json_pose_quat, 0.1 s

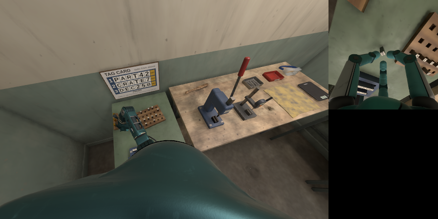R 394 316 64, 8 -4 -100, 50 -86 8, 20, tips 0 -18 153, 16 9 153, -16 9 153. Base. Camera 99 9 858, 53 7 -84, 12 -99 0
{"arm": {"position": [0.394, 0.316, 0.064], "rotation": [0.031, 0.964, 0.261, 0.033], "gripper": 0.020, "thumb": [0.000, -0.018, 0.153], "index": [0.016, 0.009, 0.153], "middle": [-0.016, 0.009, 0.153]}, "base": [0.000, 0.000, 0.000]}

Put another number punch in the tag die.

{"arm": {"position": [0.394, 0.316, 0.063], "rotation": [0.031, 0.964, 0.262, 0.033], "gripper": 0.021, "middle": [-0.017, 0.010, 0.153]}}
